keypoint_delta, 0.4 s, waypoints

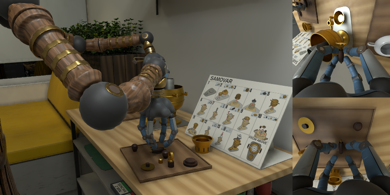R 31 397 987, 0 100 0, 44 -1 90, 46, tips 0 -33 179, 33 0 179, 0 33 179, -33 0 179. L 61 254 1465, 21 87 -45, -90 36 26, 26, tips 0 22 178, 23 0 177, 1 -24 178, -23 1 177. Base. Camera 451, -1 22 98, 100 4 0

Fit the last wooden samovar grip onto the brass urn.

R500519499498500496502500504t500500500i500500500m500500501r500500500 L500500500513495496487505503t501494497i490507495m492510495r508492496 B500500500
